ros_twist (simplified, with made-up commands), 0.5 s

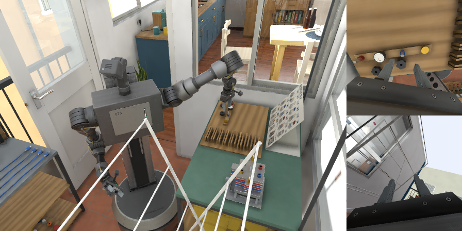R 344 -173 785, 81 19 56, -31 -67 68, 50. L 4 666 879, -1 -1 -100, 46 -89 0, 52. Base. Camera 1220 -90 1862, -77 23 -59, 33 94 -6

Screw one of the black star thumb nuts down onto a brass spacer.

right_twist: {linear: {x: 0.000, y: 0.000, z: 0.000}, angular: {x: 0.00, y: 0.00, z: 0.00}}
right_gripper: {position: 0.050}
left_twist: {linear: {x: -0.057, y: -0.022, z: -0.059}, angular: {x: 0.01, y: -0.02, z: 0.07}}
left_gripper: {position: 0.052}
cmd_vel: {linear: {x: 0.000, y: 0.000}, angular: {z: 0.000}}
